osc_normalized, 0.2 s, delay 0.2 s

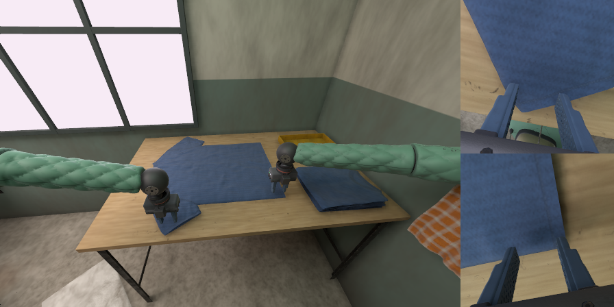R 708 -137 42, 0 0 -100, 23 -97 0, 42. L 490 306 41, 0 0 -100, 24 -97 0, 42. Base. Head 8 35. Camera 149 14 628, 81 11 -58, 14 -99 0

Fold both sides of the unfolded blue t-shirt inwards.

[0.003, -0.003, -0.059, 0.000, 0.000, 0.000, 0.23, -0.002, 0.003, -0.052, 0.000, -0.006, 0.000, 0.23, 0.000, 0.000, 0.000, 0.000, 0.000]
